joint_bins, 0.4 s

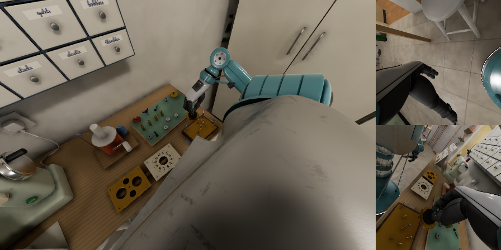R joints -16 42 39 123 90 -97 -57, 289 -380 932, 2 3 -100, 41 91 4, 0, tips 14 41 124, 24 57 125, 6 54 124. L joints -17 37 -34 102 7 -83 80, 103 306 611, -63 -10 -77, -52 -68 51, 96, tips 15 12 123, 21 -106 124, 4 -106 125. Torso joints 318. Base. Camera 104 -59 1361, 31 -46 -83, -83 -56 0

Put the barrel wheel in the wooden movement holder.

92 121 146 150 140 135 116 0 128 128 128 128 128 128 128 128 128 128 128 128 129 128 128 128 255 128 128 128 128 128 128 128 128 128 128 128 128 128
